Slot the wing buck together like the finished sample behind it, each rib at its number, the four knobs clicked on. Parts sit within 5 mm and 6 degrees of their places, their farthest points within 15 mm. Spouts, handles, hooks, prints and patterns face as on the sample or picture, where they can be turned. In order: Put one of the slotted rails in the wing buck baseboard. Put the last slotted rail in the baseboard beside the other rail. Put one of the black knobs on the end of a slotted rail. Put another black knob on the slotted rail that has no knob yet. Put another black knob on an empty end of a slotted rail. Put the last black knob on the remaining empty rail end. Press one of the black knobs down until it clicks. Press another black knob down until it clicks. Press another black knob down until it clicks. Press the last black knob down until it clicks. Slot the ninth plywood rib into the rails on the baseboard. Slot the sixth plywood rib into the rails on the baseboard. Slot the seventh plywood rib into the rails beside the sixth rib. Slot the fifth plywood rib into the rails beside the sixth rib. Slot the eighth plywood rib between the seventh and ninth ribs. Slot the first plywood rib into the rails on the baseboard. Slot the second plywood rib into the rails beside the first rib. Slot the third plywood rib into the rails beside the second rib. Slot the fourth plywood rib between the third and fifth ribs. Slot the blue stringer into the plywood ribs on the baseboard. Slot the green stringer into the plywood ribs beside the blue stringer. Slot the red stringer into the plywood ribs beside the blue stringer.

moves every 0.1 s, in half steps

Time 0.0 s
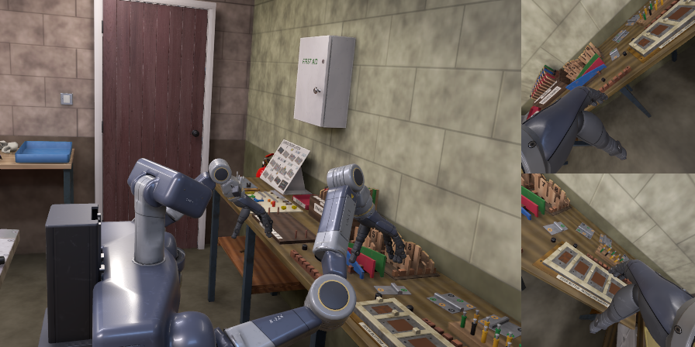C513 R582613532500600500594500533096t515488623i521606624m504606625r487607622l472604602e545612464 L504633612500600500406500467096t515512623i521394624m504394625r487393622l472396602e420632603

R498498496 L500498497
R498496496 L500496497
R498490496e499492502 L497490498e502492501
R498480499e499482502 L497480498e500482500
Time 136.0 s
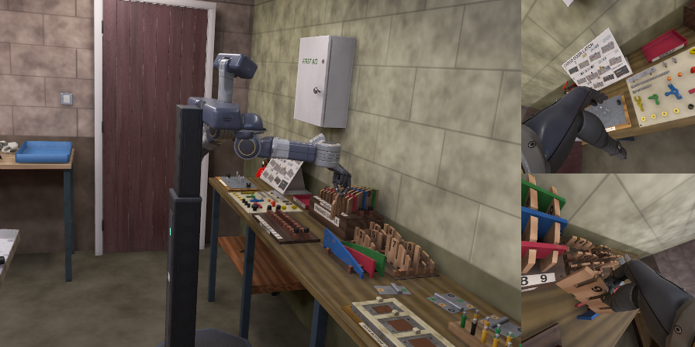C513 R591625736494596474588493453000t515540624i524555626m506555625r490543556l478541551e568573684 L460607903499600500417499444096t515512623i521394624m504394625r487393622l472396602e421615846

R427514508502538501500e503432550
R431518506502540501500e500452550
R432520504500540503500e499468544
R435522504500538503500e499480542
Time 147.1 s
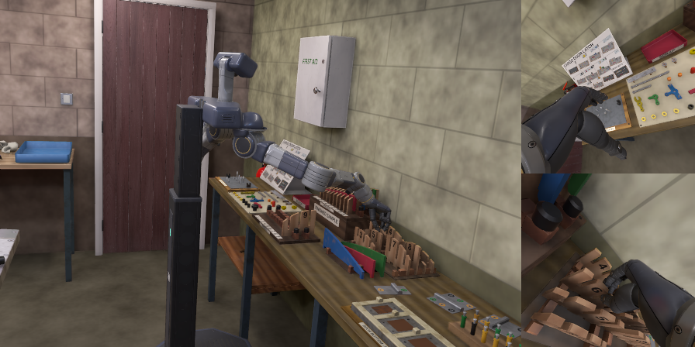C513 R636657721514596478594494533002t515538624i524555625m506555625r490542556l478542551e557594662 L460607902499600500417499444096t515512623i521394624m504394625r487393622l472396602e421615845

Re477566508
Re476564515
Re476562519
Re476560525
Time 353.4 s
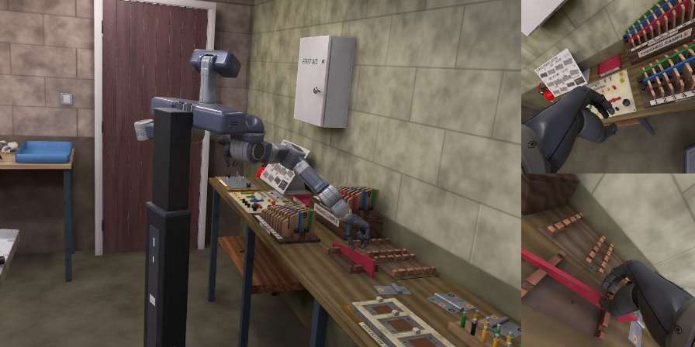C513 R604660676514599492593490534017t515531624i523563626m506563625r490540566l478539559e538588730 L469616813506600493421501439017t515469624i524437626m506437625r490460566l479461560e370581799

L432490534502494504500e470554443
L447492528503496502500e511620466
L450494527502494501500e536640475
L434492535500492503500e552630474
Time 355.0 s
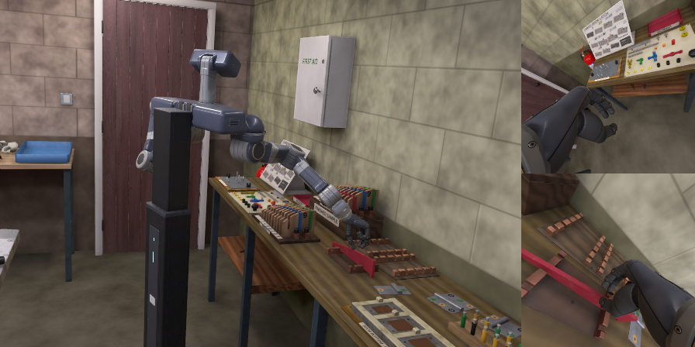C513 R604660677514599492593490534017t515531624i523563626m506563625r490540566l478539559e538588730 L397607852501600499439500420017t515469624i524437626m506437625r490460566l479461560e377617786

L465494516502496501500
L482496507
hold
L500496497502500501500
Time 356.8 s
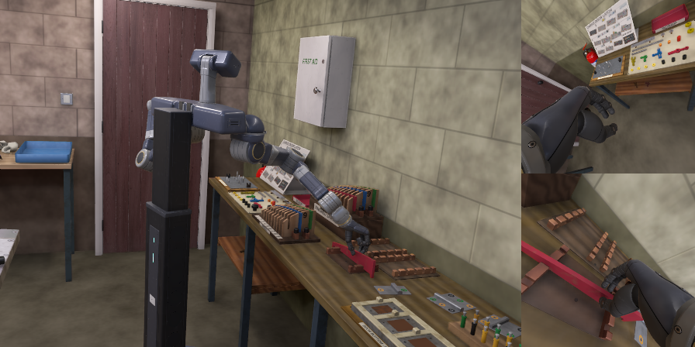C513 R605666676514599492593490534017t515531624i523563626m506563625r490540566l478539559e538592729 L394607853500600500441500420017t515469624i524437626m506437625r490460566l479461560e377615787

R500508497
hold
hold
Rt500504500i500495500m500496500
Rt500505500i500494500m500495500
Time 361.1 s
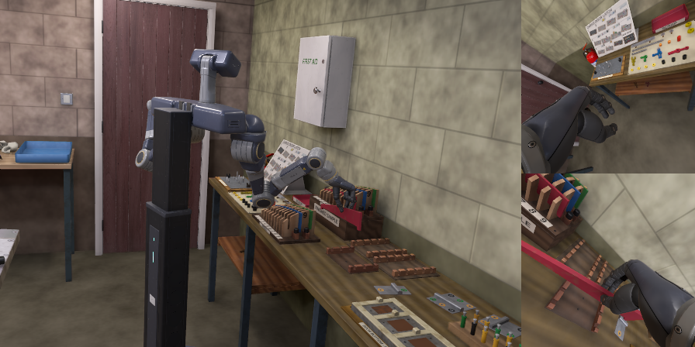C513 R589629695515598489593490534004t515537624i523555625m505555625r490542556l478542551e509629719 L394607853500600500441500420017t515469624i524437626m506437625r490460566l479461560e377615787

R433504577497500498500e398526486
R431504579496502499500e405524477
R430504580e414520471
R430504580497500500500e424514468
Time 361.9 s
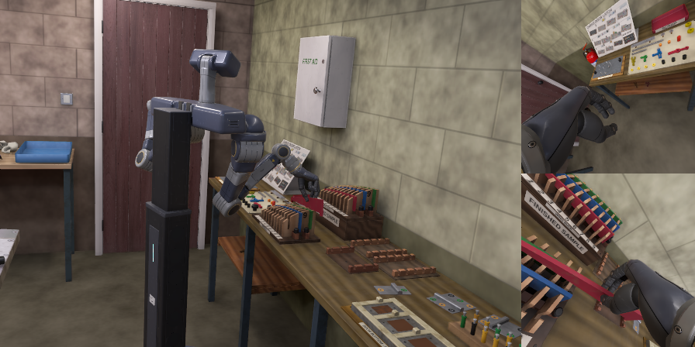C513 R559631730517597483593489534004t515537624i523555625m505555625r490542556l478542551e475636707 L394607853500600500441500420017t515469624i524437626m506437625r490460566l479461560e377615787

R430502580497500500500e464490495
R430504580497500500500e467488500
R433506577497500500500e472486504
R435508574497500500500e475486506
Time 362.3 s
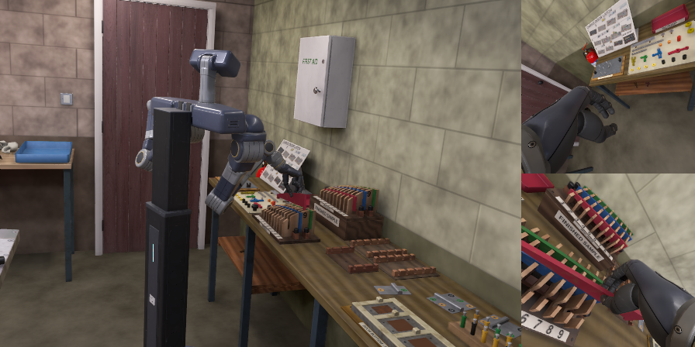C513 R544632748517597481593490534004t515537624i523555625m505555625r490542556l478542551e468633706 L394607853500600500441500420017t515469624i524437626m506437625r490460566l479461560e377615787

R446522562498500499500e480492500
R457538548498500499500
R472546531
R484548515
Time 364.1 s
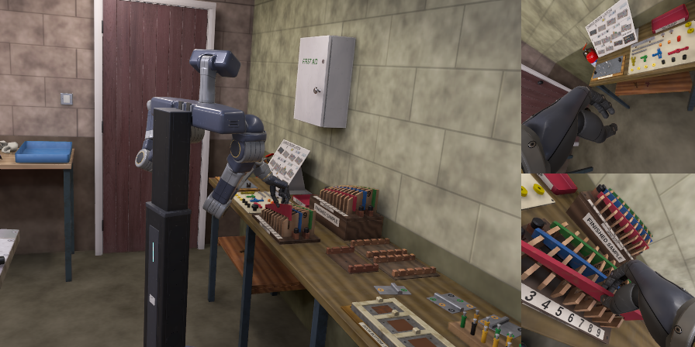C513 R533649762516597480594491534004t515537624i523555625m505555625r490542556l478542551e467637700 L394607853500600500441500420017t515469624i524437626m506437625r490460566l479461560e377615787

R500510493505500504500
R500508493508500503500
R503508492509500502500
R503508492510500503500
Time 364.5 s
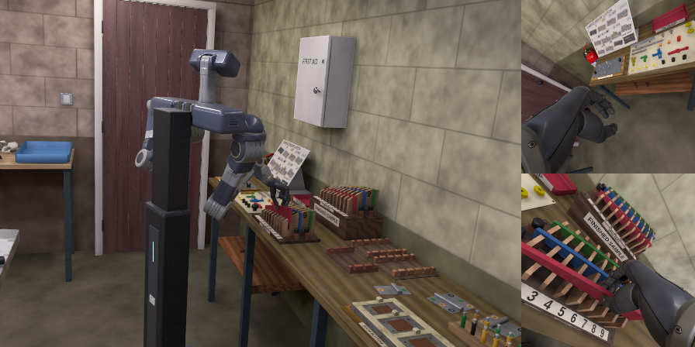C513 R533652761515598485594491534004t514537624i523555625m505555625r490542556l478542551e468638697 L394607853500600500441500420017t515469624i524437626m506437625r490460566l479461560e377615787

R502508491509500504500
R502508491508500503500
R500508493508500503500
R500506493508500503500
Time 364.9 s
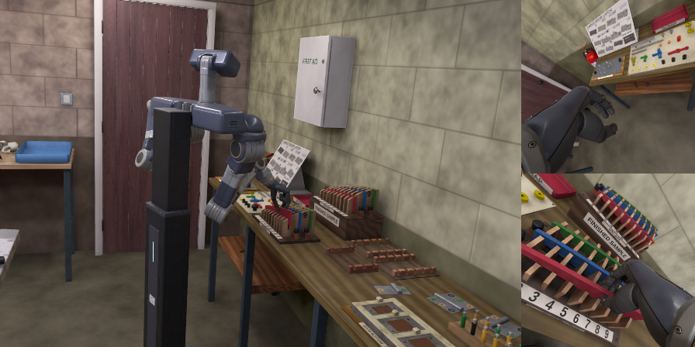C513 R533653760512599491594492533004t514537624i523555625m505555625r490542556l478542551e469640694 L394607853500600500441500420017t515469624i524437626m506437625r490460566l479461560e377615787

hold
hold
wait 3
Rt501510497i499494498m500495498
Rt499500500i500499500m500499500
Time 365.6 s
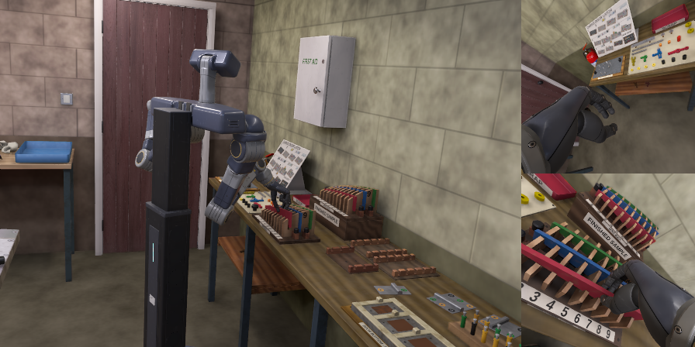C513 R533654760511599492594492533004t514536624i524555625m505555625r490542556l478542551e470641693 L394607853500600500441500420017t515469624i524437626m506437625r490460566l479461560e377615787

Rt500499500i500502500m500501500
Rt500498500i500503500m500503500
Rt500497500i500504500m500504500
Rt500496500i500506500m500505500r500499502l500499501
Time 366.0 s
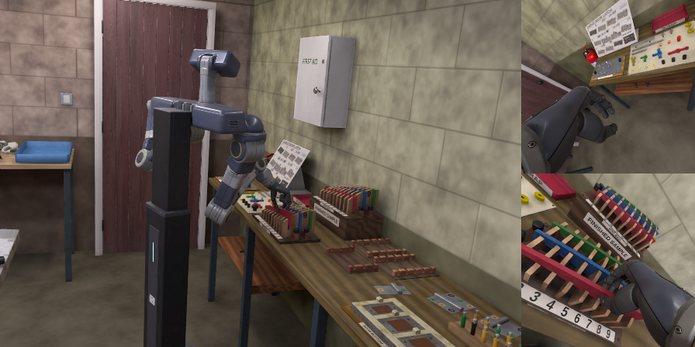C513 R533654760511599492594492533011t514533624i524559626m505559625r490542556l478542551e470641693 L394607853500600500441500420017t515469624i524437626m506437625r490460566l479461560e377615787

Rt501497500r500497503l501498505
Rm501503500r500499506l500498504
Ri500502500r500499504l501498504
Rr500499503l500499504
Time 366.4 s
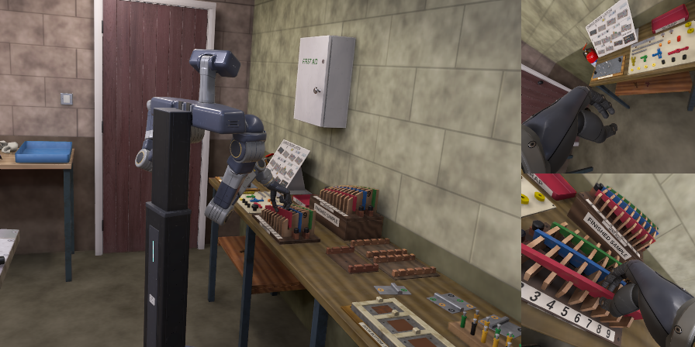C513 R533654760511599492594492533016t515531624i524562625m506562625r490540562l478539556e470641693 L394607853500600500441500420017t515469624i524437626m506437625r490460566l479461560e377615787

R501492498m501502500r500500502l501500504
R501480498r500500502e488490513
R494476501499500502500r500500502e483486522
R482482507495500506500m500499500r500500502l500500501
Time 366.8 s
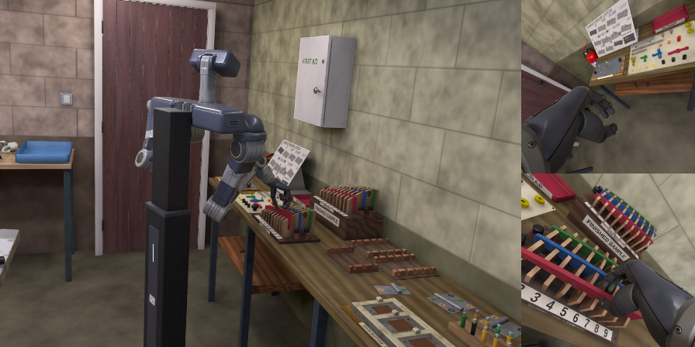C513 R532650760510599492594493533018t515531624i524563625m507564625r490539564l479539559e468639695 L394607853500600500441500420017t515469624i524437626m506437625r490460566l479461560e377615787

R477490510494500508500m500499500
R478498509494500508500i500499500r500501501
R485506506494500505500r500501501
R493512502
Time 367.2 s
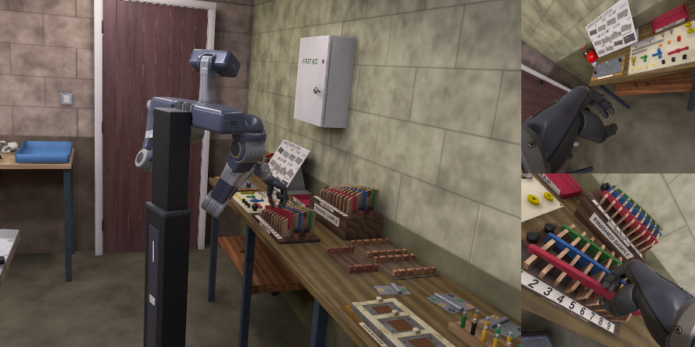C513 R528650763505599487594499533017t515531624i524563625m507562625r490540566l479539559e465636700 L394607853500600500441500420017t515469624i524437626m506437625r490460566l479461560e377615787

R497516498
R498518496
R500518497
R501518496
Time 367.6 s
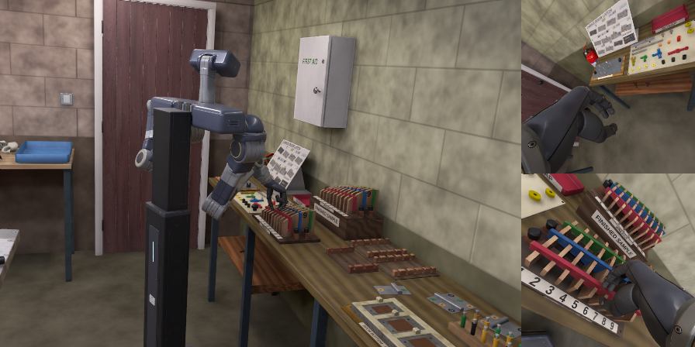C513 R528654762505599487594499534017t515531624i524562625m507563625r490540566l479539559e466637698 L394607853500600500441500420017t515469624i524437626m506437625r490460566l479461560e377615787

R500516497i500501500
R500516497
R501514496
hold
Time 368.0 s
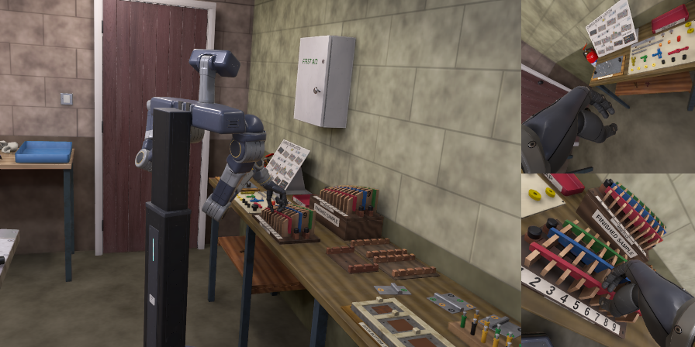C513 R528656763506599488594498534016t515531624i523561624m506562625r490540566l479539559e467638697 L394607853500600500441500420017t515469624i524437626m506437625r490460566l479461560e377615787

Ri501502501m500501501
Ri501503501
Ri501503502m500502501
hold
Ri501504502
Rm500502501
hold
R501504496t500492500i501514501m499511501
R501484496t500483500i501525500m499522500
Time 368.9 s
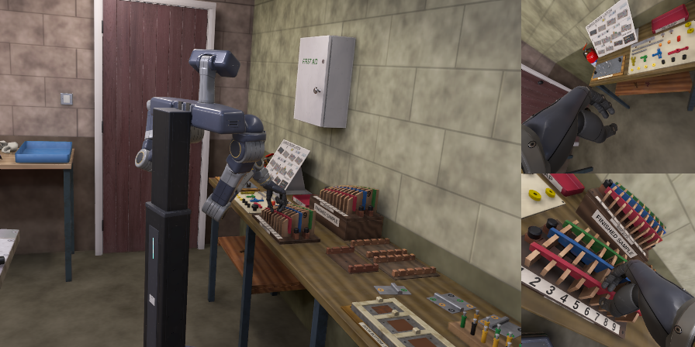C513 R528655762506599488594498534020t515529624i524563625m506565625r490540566l479539559e467638697 L394607853500600500441500420017t515469624i524437626m506437625r490460566l479461560e377615787

R504460485500500503500t500478500i502534498m499531499
R506438469503500502500t500483500i500525498m499527497e486486515
R504434448506500502500i499505500m500508500
R506438425508500503500i499494501m501495501
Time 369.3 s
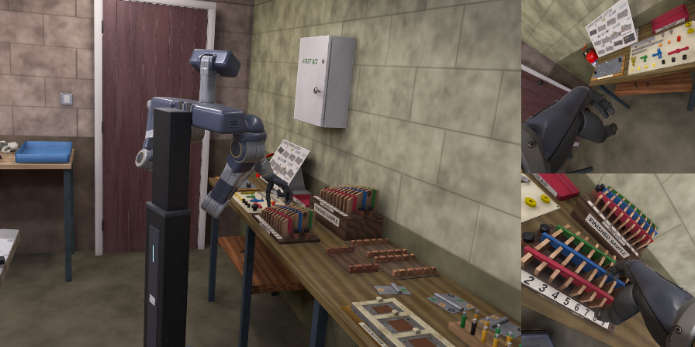C513 R529644757504599490594499534073t515508625i524595624m505596624r490540566l479539559e465636699 L394607853500600500440500420017t515469624i524437626m506437625r490460566l479461560e377615787

R510444410509500504500m501491501
R511448408509500504500i500496500
R509452417508500503500
R508458429506500505500e496494512
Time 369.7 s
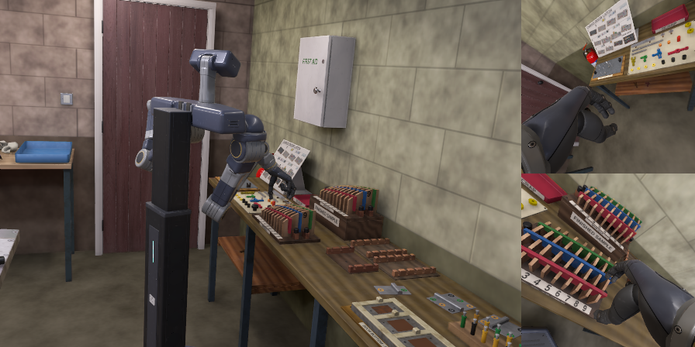C513 R531632738502600497594499534066t515506625i524587625m506587625r490540566l479539559e467638696 L394607853500600500441500420017t515469624i524437626m506437625r490460566l479461560e377615787

R506468445505502504500e494490518
R504478461e496494515
R502488477502500501500e500498510
R501496488e499500504
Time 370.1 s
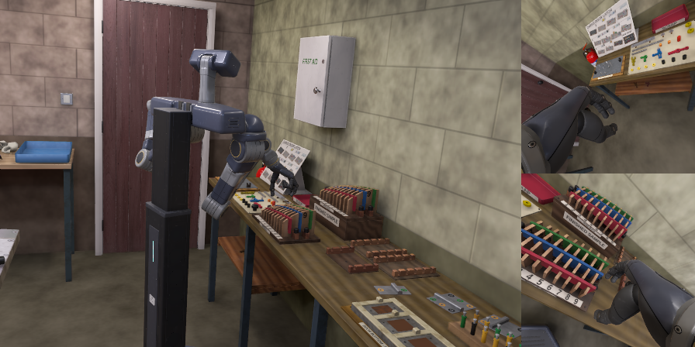C513 R532627729500600500594500533066t515506625i524587625m506587625r490540566l479539559e466637699 L394607853500600500441500420017t515469624i524437626m506437625r490460566l479461560e377615787

R501500496500500500500
hold
hold
hold
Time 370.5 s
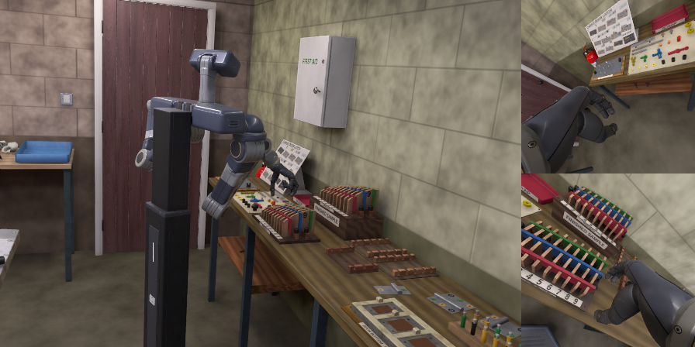C513 R532627729500600500594500533066t515506625i524587625m506587625r490540566l479539559e466637699 L394607853500600500441500420017t515469624i524437626m506437625r490460566l479461560e377615787

hold
hold
hold
hold
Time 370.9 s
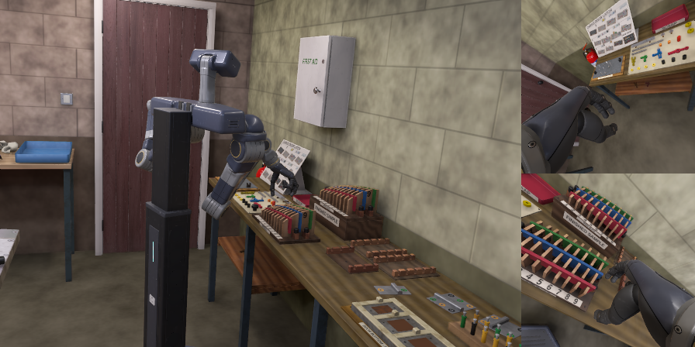C513 R532627729500600500594500533066t515506625i524587625m506587625r490540566l479539559e466637699 L394607853500600500441500420017t515469624i524437626m506437625r490460566l479461560e377615787

hold
hold
hold
hold
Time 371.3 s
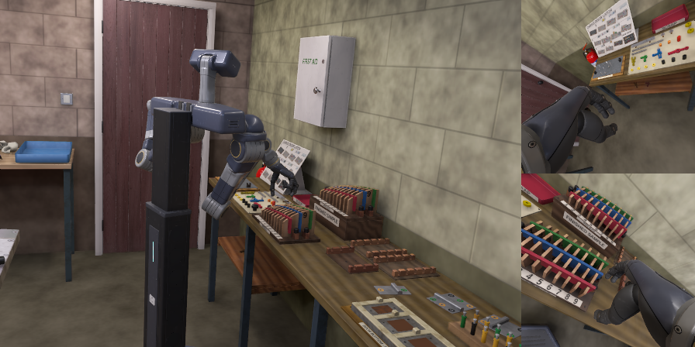C513 R532627729500600500594500533066t515506625i524587625m506587625r490540566l479539559e466637699 L394607853500600500441500420017t515469624i524437626m506437625r490460566l479461560e377615787

done
